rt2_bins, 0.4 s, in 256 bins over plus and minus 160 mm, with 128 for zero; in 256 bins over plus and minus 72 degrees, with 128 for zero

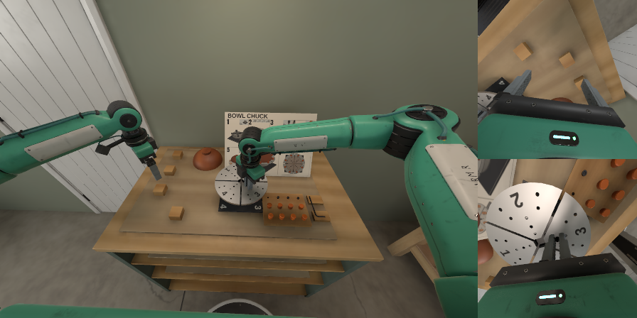R 540 -20 113, 1 0 -100, -80 -60 -1, 9. L 546 342 186, -1 0 -100, 70 71 0, 104. Base. Camera 141 5 603, 75 3 -67, 3 -100 0

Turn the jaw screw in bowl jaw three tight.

0 128 128 128 128 128 73 200 128 128 128 128 128 128 13 128 128 128
